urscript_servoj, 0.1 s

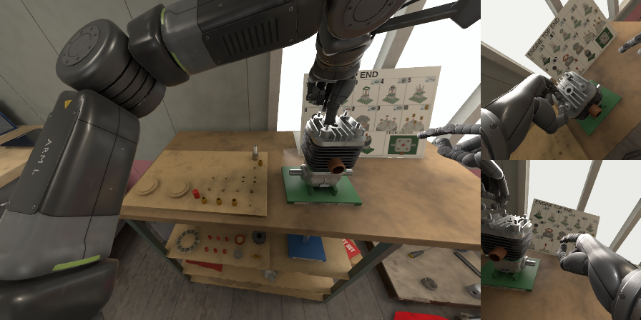R joints -18 117 38 122 -104 24 -110, 528 -193 179, 29 49 -82, 92 9 38, 0, tips 33 78 94, 29 110 121, 5 40 64, -10 38 59, -22 37 55. L joints 135 18 -91 88 88 -88 70, 530 10 241, 0 0 -100, -100 0 0, 5, tips 18 -32 107, 19 -60 108, 6 -44 68, -10 -42 60, -22 -40 54. Torso joints 170. Base. Head 25 30. Camera 168 36 410, 68 37 -64, 41 -91 -8
servoj([-0.3081, 2.0443, 0.6561, 2.1228, -1.8181, 0.4155, -1.9219]) # right
rq_move(255) # right
set_thumb([0.033, 0.078, 0.094]) # right
set_index([0.029, 0.110, 0.121]) # right
set_middle([0.005, 0.040, 0.064]) # right
set_ring([-0.010, 0.038, 0.059]) # right
set_little([-0.022, 0.037, 0.055]) # right
servoj([2.3645, 0.3119, -1.5840, 1.5418, 1.5376, -1.5439, 1.2275]) # left
rq_move(243) # left
set_thumb([0.018, -0.032, 0.107]) # left
set_index([0.019, -0.060, 0.108]) # left
set_middle([0.006, -0.044, 0.068]) # left
set_ring([-0.010, -0.042, 0.060]) # left
set_little([-0.022, -0.040, 0.054]) # left
set_torso([0.170])
set_base([0.000, 0.000, 0.0000])
set_head([0.4355, 0.5249])

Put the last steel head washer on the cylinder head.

set_thumb([0.032, 0.078, 0.094]) # right
set_ring([-0.010, 0.037, 0.059]) # right
servoj([2.3558, 0.3149, -1.5882, 1.5534, 1.5298, -1.5378, 1.2363]) # left
rq_move(251) # left
set_thumb([0.018, -0.033, 0.106]) # left
set_index([0.019, -0.055, 0.106]) # left
set_little([-0.021, -0.040, 0.054]) # left
set_base([0.000, 0.000, -0.0003])
